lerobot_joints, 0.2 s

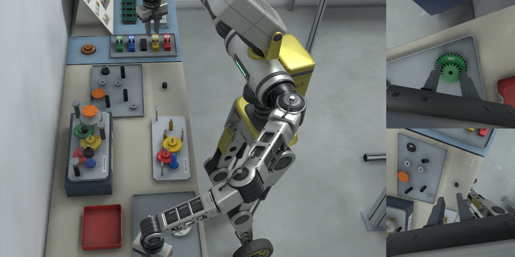R joints 122 92 -98 122 -77 111 107, 295 -394 1121, 0 0 -100, -97 -26 0, 26. L joints 85 42 -113 49 -75 67 -131, 552 401 877, 0 0 -100, 69 -72 0, 38. Torso joints 466. Base. Camera 726 1016 2261, -27 -60 -76, -93 36 5
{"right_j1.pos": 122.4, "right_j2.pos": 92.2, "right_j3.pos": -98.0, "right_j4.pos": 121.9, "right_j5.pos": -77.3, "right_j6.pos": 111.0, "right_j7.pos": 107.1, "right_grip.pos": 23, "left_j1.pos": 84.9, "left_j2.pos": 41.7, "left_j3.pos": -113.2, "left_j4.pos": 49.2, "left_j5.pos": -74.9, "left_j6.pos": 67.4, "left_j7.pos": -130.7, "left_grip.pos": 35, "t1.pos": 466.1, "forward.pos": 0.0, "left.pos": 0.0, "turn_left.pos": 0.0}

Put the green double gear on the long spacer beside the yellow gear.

{"right_j1.pos": 122.4, "right_j2.pos": 92.2, "right_j3.pos": -98.0, "right_j4.pos": 121.8, "right_j5.pos": -77.3, "right_j6.pos": 111.0, "right_j7.pos": 107.1, "right_grip.pos": 23, "left_j1.pos": 85.0, "left_j2.pos": 41.8, "left_j3.pos": -113.2, "left_j4.pos": 49.4, "left_j5.pos": -75.0, "left_j6.pos": 67.5, "left_j7.pos": -130.6, "left_grip.pos": 26, "t1.pos": 466.1, "forward.pos": -0.1, "left.pos": 0.0, "turn_left.pos": 0.0}
